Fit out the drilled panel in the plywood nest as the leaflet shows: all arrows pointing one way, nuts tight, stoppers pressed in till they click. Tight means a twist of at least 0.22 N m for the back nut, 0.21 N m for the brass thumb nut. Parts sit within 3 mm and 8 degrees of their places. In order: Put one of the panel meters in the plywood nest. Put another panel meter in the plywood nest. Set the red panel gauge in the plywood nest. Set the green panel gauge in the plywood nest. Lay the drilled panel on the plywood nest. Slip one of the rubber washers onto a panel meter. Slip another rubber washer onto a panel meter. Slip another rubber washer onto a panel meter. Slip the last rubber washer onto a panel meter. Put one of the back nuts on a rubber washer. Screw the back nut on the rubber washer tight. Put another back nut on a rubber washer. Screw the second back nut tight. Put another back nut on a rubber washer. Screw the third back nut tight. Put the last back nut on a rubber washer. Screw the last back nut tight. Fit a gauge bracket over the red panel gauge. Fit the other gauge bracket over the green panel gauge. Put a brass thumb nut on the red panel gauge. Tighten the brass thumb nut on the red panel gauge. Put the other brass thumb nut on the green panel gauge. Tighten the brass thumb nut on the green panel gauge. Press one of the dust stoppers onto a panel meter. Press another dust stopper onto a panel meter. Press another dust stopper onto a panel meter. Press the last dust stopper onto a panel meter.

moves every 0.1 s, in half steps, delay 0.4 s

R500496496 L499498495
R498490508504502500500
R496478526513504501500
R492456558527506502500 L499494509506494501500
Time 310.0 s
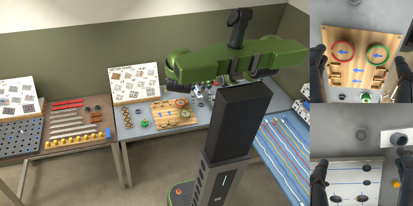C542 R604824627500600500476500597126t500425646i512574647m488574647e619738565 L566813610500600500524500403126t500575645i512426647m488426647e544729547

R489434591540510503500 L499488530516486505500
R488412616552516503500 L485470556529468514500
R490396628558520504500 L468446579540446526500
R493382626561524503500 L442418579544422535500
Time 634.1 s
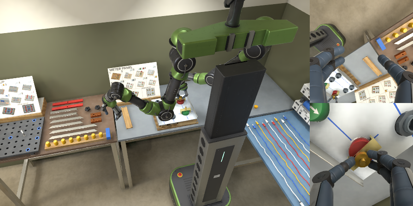C542 R550827623498600502412497547020t500481645i512519646m488519646e599743578 L429761508500600500412500547064t500541645i512460646m488460646e512757512

Rt500505499i500496499m500495499
R501498498497498498500t500501500i500499500m500499500
R498498499497496498500t500499500i500501500m500501500
R498498499497496498500t500498500i500502500m500502500
R499496497498482499500t500497500i500504500m500503500
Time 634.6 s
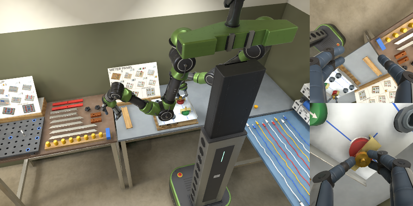C542 R551827623499600502414498551020t500482645i512519646m488519646e599742578 L429761508500600500412500547064t500541645i512460646m488460646e512757512

R501492498500442500500t500494500i500506500m500506500
R503492499500402500500t500493500
R503494499500372500500
R504496498500362500500
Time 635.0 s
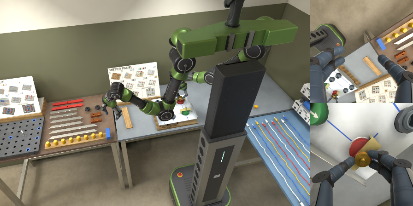C542 R550827623500600500413500550024t500480645i512520646m488521646e598741579 L429761508500600500412500547064t500541645i512460646m488460646e512757512

R504496498501358498500i500501500
R504498500501356498500
R504498500501356498500
R503498499503354499500
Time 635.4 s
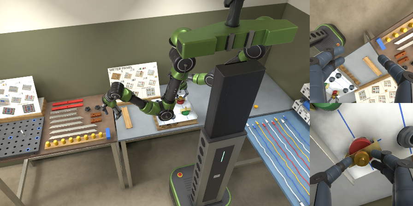C542 R550826623499600500401499511036t500473646i512526646m488526646e599744575 L429761508500600500412500547064t500541645i512460646m488460646e512757512

R503498499503354499500
R503498499502356501500
R501498498502356501500
R501498498501358503500
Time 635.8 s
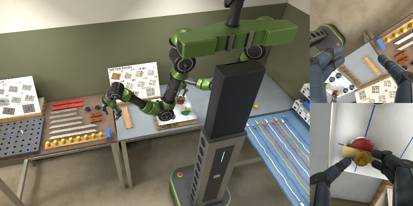C542 R550826623500600499422499437037t500472646i512527646m488527646e607750566 L429761508500600500412500547064t500541645i512460646m488460646e512757512

R500500500502364504500
R499500502502376504500
R499500502504412505500
R501498503502450504500
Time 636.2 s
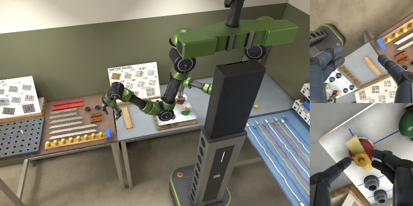C542 R550826623501600498490498400037t500472646i512527646m488527646e618756558 L429761508500600500412500547064t500541645i512460646m488460646e512757512

hold
hold
hold
hold
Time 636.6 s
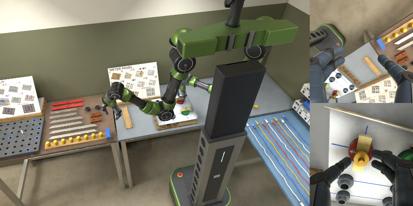C542 R550826623501600500556499417037t500472646i512527646m488527646e626758555 L429761508500600500412500547064t500541645i512460646m488460646e512757512

hold
R503502499499500502500t500505500i500495500m500495500
hold
R503502499499502502500t500505500i500495500
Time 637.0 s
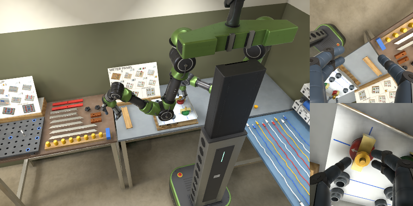C542 R550826623500600500563500422037t500472646i512527646m488527646e626758555 L429761508500600500412500547064t500541645i512460646m488460646e512757512

R503500499500510500500t500505500i500495500m500495500
R504500498500542500500t500503499i500498500m500498500
R504500498500576500500t500513495i500490497m500490497
R504500498500610500500t500521491i500484494m500484494
R503498499500628500500
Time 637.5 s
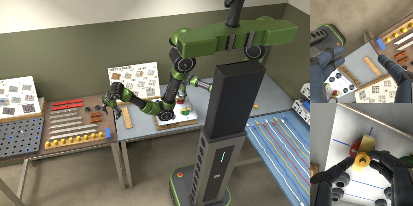C542 R550826624500600500563500422027t500477645i512522646m488522646e627758555 L429761508500600500412500547064t500541645i512460646m488460646e512757512

R504498500501640498500t500520492i500486495
R504496500503644499500
R505496499503646499500
R505498499501646498500
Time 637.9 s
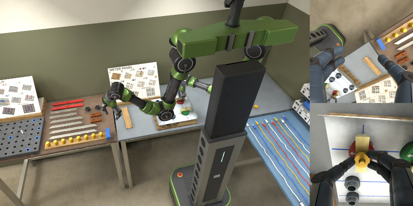C542 R550827623500600498527499404020t500481644i512518646m488517645e624758556 L429761508500600500412500547064t500541645i512460646m488460646e512757512

R504498498499646497500
R504496498499644497500
R504496498499644497500
R504496498499644497500
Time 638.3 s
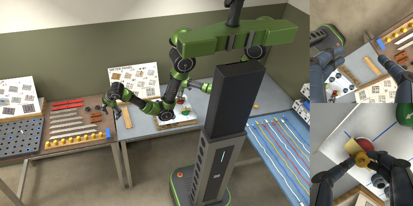C542 R550827623498600499451498413019t500481644i512518646m488517645e615754561 L429761508500600500412500547064t500541645i512460646m488460646e512757512

R504498498497644498500t500518493m500488496
R502498497497644498500
R504498498497614498500
R504496498498572499500
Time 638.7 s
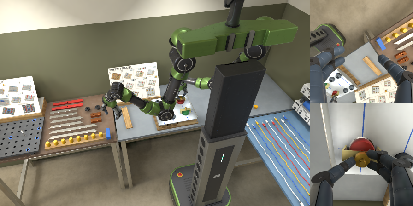C542 R550827623498600500404498474019t500481644i512518646m488517645e603748569 L429761508500600500412500547064t500541645i512460646m488460646e512757512

hold
hold
R503498499t500516494i500486495m500488496
hold
